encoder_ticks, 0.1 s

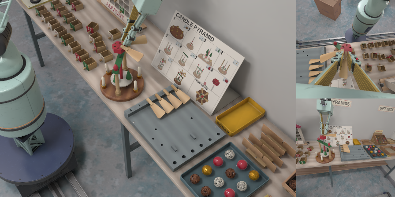R joints 55 25 102 -8 77 -16, 327 -502 251, -34 26 -90, 59 81 1, 17. Torso joints 19. Base. Camera -647 -1267 1281, 54 37 -75, 56 -83 -1
2674,2337,3212,1960,2920,1866,17,19,0,0,2048

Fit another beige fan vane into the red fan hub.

2675,2334,3207,1960,2928,1865,25,19,0,0,2048
